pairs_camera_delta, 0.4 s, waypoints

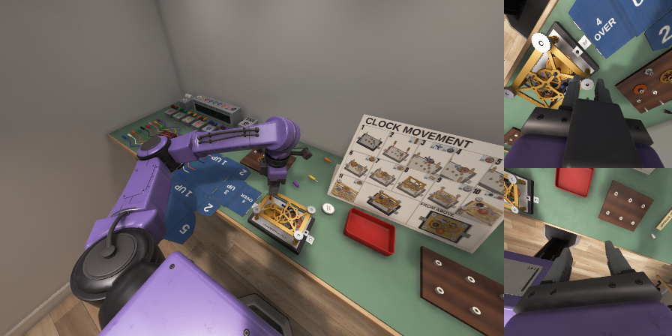R 379 110 202, 0 69 73, 100 6 -6, 62. L 68 64 556, 0 69 72, -2 -72 69, 31. Base. Head 32 46. Camera 538, 0 -69 -72

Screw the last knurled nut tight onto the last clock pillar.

R: position x=+0 y=+0 z=+0 | L: position x=-1 y=+0 z=+0 rotation rx=+0.0 ry=-43.5 rz=-45.8 | base forward=+0 left=+0 turn_left=+0.0
